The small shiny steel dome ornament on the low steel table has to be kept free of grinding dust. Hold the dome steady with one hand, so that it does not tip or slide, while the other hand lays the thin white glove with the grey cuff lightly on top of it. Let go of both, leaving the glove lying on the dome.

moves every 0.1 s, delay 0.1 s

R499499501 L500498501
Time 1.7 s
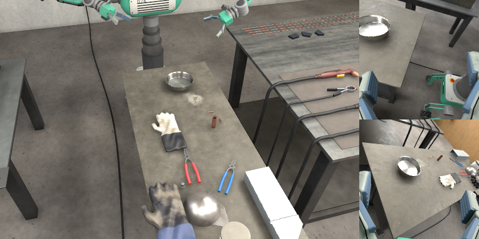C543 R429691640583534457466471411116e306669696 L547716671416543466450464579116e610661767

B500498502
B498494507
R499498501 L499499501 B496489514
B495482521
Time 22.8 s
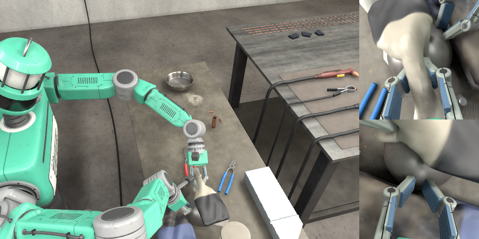C543 R509752400543588518539500408014e471654323 L521748419509567426401500488002e447694505

L499499500500501500528
hold
hold
hold
L500499501500500500530
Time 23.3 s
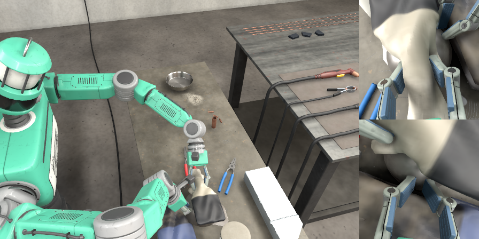C543 R509752400543588518539500408014e471654323 L521748419508567426401499489031e447695505

hold
L499499501
hold
L499499501500499499525
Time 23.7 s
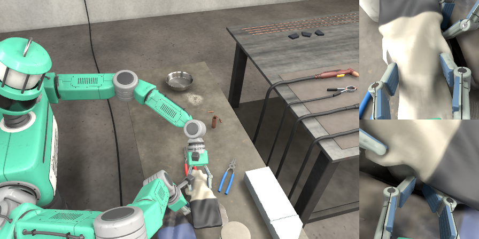C543 R509752400543588518539500408014e471654323 L521748419508567426401499489060e447695505

hold
L499499500500500500500
L499499500
L499499500500500500515
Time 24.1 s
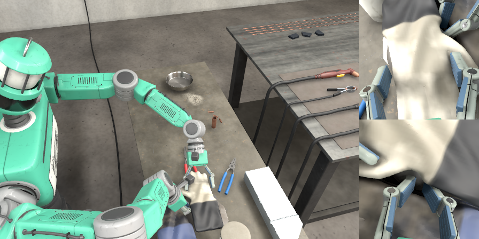C543 R509752400543588518539500408014e471654323 L521748419508567426401500489085e447695505

hold
hold
hold
hold
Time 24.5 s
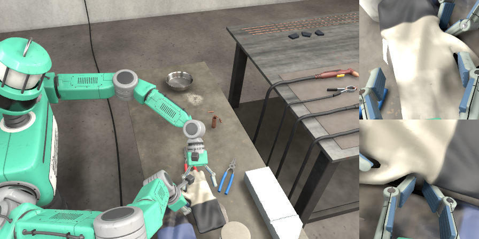C543 R509752400543588518539500408014e471654323 L521748419509567426401500488100e447694505

hold
hold
L499495502
L499489505
L498479510e500493508
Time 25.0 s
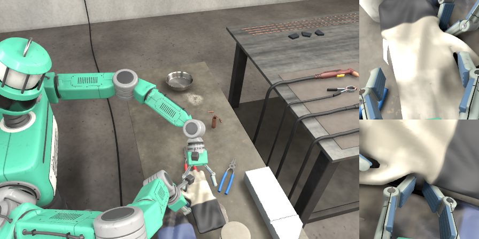C543 R509752400543588518539500408014e471654323 L521746419509567426401500488100e446693506

L498470515501499500500
R497502498 L497466522502498501500
R493496497499500501510 L496466527504496501500
R489484494499500501500 L495468535506493502500
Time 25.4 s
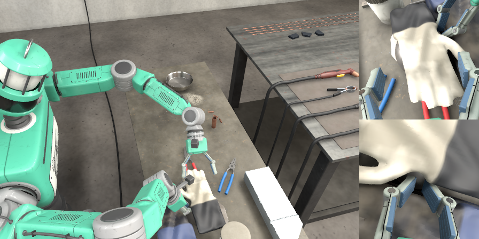C543 R508752399542589518539500408013e470654323 L520734428511569428401499485100e444684514

R485471491499500501539 L493466541507491502500e487468527
R485461486499499502500 L492466543507491502500
R488456483498499503540 L493469541507492502500
R491454481498499504540 L496476532506493501500
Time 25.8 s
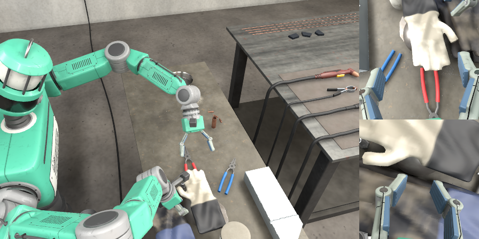C543 R503738394540590517540500408057e462645315 L518721445517576437404499472100e438669525

R492455481498498505533 L497484521504496501500
R495464484498498504500 L498492510502498501500
R497476489
R498487495499500502500 L499499501
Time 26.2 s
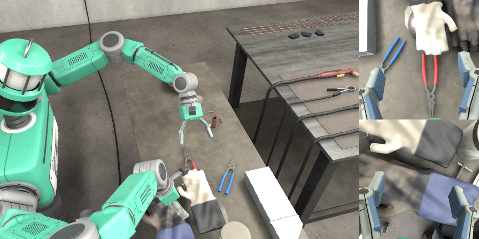C543 R500724387535592516542500409090e453640306 L518717450519578441405499468100e435664527

hold
hold
hold
hold
hold
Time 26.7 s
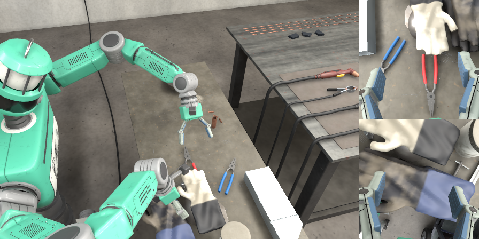C543 R500723387534593516542500409090e452640305 L518717450519579441405499468100e435664528

R499498502 L498498501
R498498503 L498498502
hold
L498499502
hold
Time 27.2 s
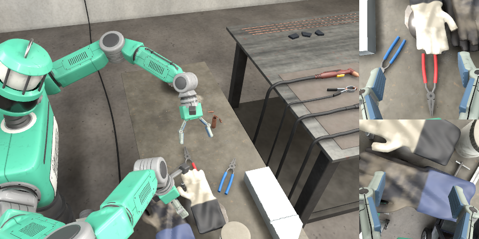C543 R500723387534593516542500409090e453640306 L518717451519578441405499468100e435664528

hold
hold
hold
hold
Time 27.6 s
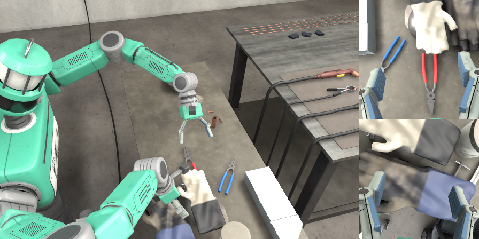C543 R500723387534593516542500409090e453640306 L518717451519579441405499468100e435664528

hold
hold
hold
hold
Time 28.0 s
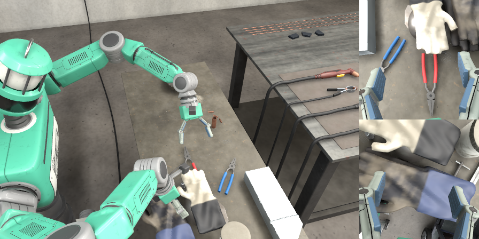C543 R500723387534593516542500409090e453640306 L518717451519579441405499468100e435664528

done
